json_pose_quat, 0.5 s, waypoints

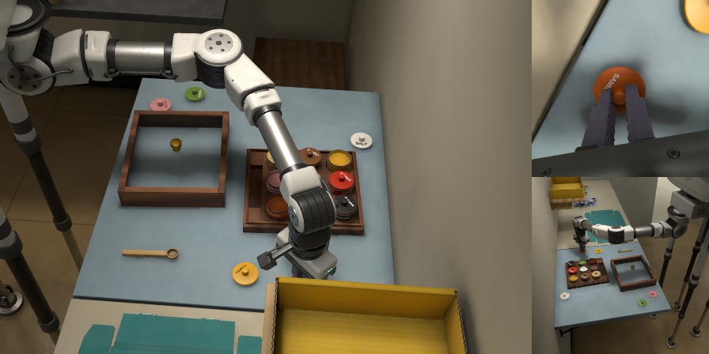R 730 -359 24, -1 0 -100, -59 81 1, 12. Base. Camera 573 -955 1026, 9 65 -75, 99 -11 2
{"arm": {"position": [0.730, -0.359, 0.024], "rotation": [0.004, 0.309, -0.951, -0.003], "gripper": 0.012}, "base": [0.000, 0.000, 0.000]}

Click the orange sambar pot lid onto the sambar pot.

{"arm": {"position": [0.722, -0.300, 0.094], "rotation": [0.004, 0.309, -0.951, -0.002], "gripper": 0.006}}
